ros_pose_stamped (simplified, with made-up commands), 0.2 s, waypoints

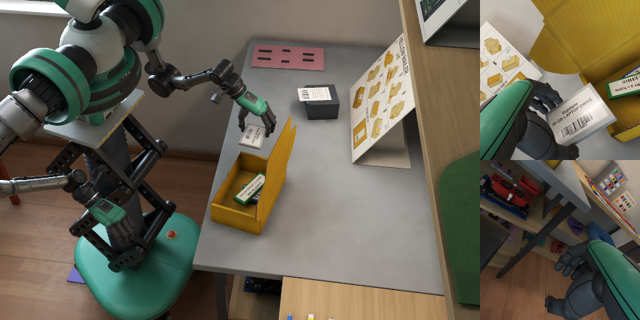R 157 -228 745, 19 -9 -98, 98 -8 19, 40, tips 15 19 124, 21 75 125, 4 75 126, -13 74 122, -27 77 109. L 441 172 935, 6 -1 -100, -100 -6 -6, 65, tips 15 -7 124, 21 -87 125, 5 -87 125, -12 -87 122, -28 -83 109. Base. Camera 868 -988 2000, -28 66 -70, 93 38 -1
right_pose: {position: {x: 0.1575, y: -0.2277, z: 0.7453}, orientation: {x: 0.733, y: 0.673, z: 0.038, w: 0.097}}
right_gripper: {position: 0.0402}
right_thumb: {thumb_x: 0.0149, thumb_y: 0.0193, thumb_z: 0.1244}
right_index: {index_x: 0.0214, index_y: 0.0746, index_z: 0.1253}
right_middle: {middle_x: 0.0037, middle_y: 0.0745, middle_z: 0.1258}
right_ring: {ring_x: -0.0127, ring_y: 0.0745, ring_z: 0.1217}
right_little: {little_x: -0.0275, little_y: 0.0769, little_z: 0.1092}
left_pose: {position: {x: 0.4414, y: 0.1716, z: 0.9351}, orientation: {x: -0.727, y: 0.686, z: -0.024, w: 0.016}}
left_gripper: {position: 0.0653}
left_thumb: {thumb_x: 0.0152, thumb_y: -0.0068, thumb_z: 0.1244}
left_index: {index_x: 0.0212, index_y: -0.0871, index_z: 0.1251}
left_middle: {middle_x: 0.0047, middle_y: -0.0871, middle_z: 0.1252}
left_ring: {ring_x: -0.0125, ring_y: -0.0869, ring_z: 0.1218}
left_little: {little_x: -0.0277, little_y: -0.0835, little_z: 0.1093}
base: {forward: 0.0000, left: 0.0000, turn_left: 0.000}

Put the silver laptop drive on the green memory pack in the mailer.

right_pose: {position: {x: 0.1573, y: -0.2277, z: 0.7451}, orientation: {x: 0.733, y: 0.673, z: 0.039, w: 0.096}}
right_gripper: {position: 0.0404}
right_thumb: {thumb_x: 0.0149, thumb_y: 0.0199, thumb_z: 0.1245}
right_little: {little_x: -0.0277, little_y: 0.0766, little_z: 0.1092}
left_pose: {position: {x: 0.4662, y: 0.1067, z: 0.9376}, orientation: {x: -0.716, y: 0.697, z: -0.032, w: 0.017}}
left_gripper: {position: 0.0504}
left_thumb: {thumb_x: 0.0157, thumb_y: -0.0280, thumb_z: 0.1224}
left_index: {index_x: 0.0209, index_y: -0.0760, index_z: 0.1246}
left_middle: {middle_x: 0.0050, middle_y: -0.0803, middle_z: 0.1243}
left_ring: {ring_x: -0.0123, ring_y: -0.0842, ring_z: 0.1218}
left_little: {little_x: -0.0278, little_y: -0.0833, little_z: 0.1092}
base: {forward: -0.0001, left: -0.0001, turn_left: 0.000}
